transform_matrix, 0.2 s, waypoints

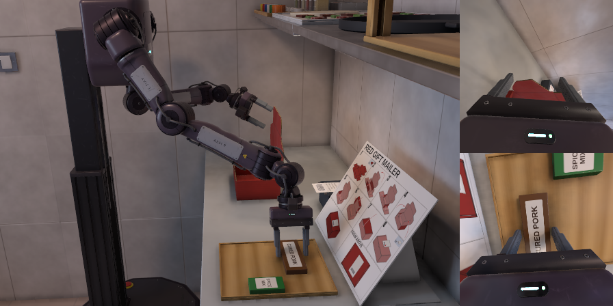R 541 -504 28, 0 -28 -96, -100 1 0, 64. L 553 198 222, 84 -31 -44, 22 -55 80, 95. Base. Camera 347 -1557 680, 3 94 -33, 100 -4 -3
right matrix: -0.008 -1.000 0.000 0.541 -0.961 0.008 -0.277 -0.504 0.277 -0.002 -0.961 0.028; gripper: 0.064
left matrix: 0.494 0.220 0.841 0.553 0.774 -0.551 -0.310 0.198 0.395 0.805 -0.442 0.222; gripper: 0.095
base: 0.000 0.000 0.000

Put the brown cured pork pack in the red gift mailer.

right matrix: -0.008 -1.000 0.000 0.540 -0.961 0.008 -0.278 -0.504 0.278 -0.002 -0.961 0.028; gripper: 0.047
left matrix: 0.494 0.220 0.841 0.552 0.775 -0.551 -0.311 0.198 0.395 0.805 -0.442 0.222
